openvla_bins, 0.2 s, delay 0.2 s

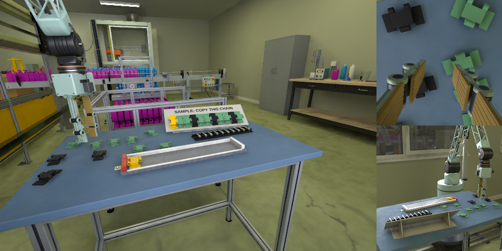R -416 34 729, 5 95 30, 11 -30 95, 52. Camera 324, -3 -95 -31

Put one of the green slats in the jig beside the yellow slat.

101 130 146 129 143 131 76
